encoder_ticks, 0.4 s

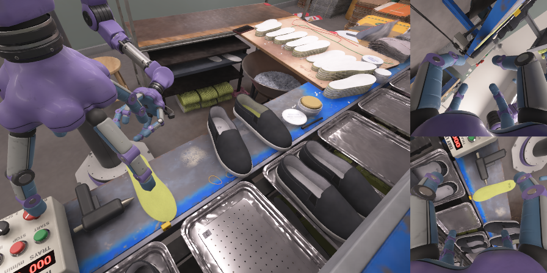R joints 45 -6 73 103 161 13, 693 -199 285, 0 0 -100, -13 99 0, 195, tips 0 -110 179, 109 0 179, 0 109 179, -109 0 179. L joints -10 -4 81 -119 79 -38, 467 -18 56, 35 -92 -18, 94 35 -1, 89, tips 0 55 179, 54 0 179, 0 -54 179, -54 0 179. Camera 966 -258 564, -40 54 -74, 79 61 1
2558,1974,2873,3217,3885,2196,195,0,-110,179,109,0,179,0,109,179,-109,0,179,1937,2007,2966,690,2945,1614,89,0,55,179,54,0,179,0,-54,179,-54,0,179

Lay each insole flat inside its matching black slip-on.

2558,1975,2875,3217,3887,2194,195,0,-110,179,109,0,179,0,109,179,-109,0,179,2004,1997,2826,721,2956,1517,90,0,54,178,55,0,179,0,-54,179,-55,0,179
